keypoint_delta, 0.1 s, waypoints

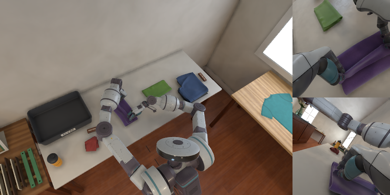R -16 1504 742, -49 82 -30, -70 -57 -43, 0, tips 21 45 153, 31 63 155, 5 64 154. L -143 1501 917, -41 86 -29, -70 -50 -51, 0, tips 19 -42 153, 28 -62 154, 7 -61 153. Base. Camera 1546, 7 84 54, 100 -8 0

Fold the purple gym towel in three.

R489490493561537536479490487t501473500i499531500m500528500 L485490490479491484559531542t501523501i502470501m499466502 B500500500
